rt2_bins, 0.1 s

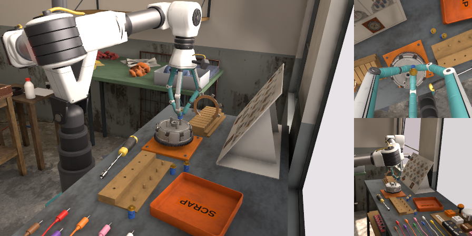R 522 -39 146, 0 0 -100, -75 -66 0, 11, tips 0 -11 198, 11 6 199, -11 6 199. Base. Camera 848 -803 482, -37 84 -40, 91 42 4

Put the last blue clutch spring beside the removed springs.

0 138 119 118 127 127 88 255 128 128 128 128 128 128 128 128 128 128 128 128
